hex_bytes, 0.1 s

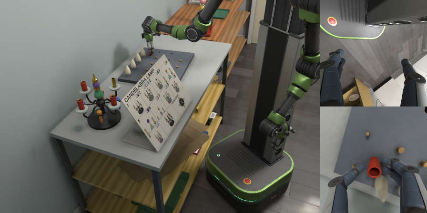R -142 975 1858, 0 100 0, 22 0 -98, 37, tips 0 -28 146, 12 27 147, -12 27 146. L 589 1198 1144, 33 92 21, 78 -39 49, 126, tips 0 75 145, 12 -74 147, -12 -74 147. Base. Camera 1810, -5 62 78, 100 7 0

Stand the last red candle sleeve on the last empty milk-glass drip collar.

8017FB7FF800800800C678008208008007DF8008007DF800800800800800800800000800800800800800800800800800800800800
